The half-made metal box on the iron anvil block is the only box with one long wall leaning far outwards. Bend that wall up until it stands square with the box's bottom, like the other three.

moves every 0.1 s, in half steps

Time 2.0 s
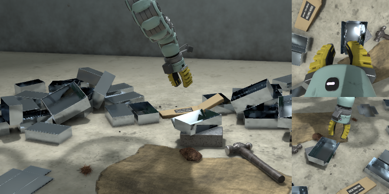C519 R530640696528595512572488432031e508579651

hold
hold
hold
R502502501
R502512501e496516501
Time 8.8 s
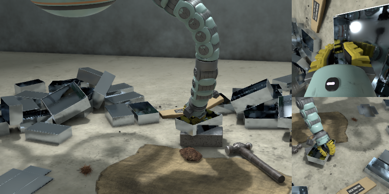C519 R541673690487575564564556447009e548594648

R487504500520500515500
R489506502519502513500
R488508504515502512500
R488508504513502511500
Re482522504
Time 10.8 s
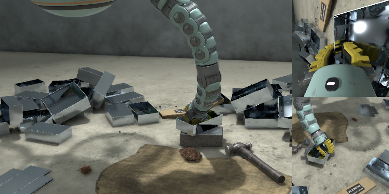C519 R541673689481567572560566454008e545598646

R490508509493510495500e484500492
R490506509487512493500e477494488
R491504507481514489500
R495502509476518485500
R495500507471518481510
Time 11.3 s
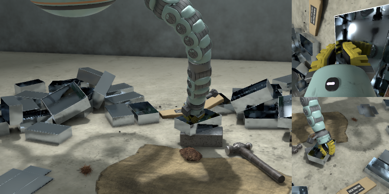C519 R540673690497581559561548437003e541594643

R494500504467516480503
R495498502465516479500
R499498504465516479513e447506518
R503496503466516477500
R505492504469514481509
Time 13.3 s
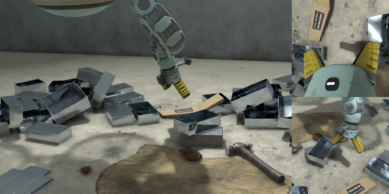C519 R525654709526594521554504416087e520594659

R501502498
hold
hold
hold
hold
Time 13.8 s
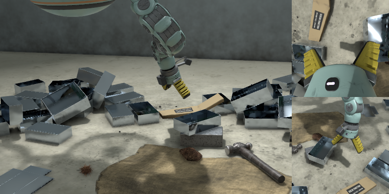C519 R525654708526594521554504416087e520594659

hold
hold
hold
hold
hold
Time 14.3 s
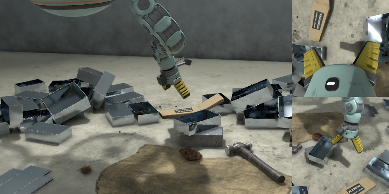C519 R525655708526594521554504416087e520594659

done
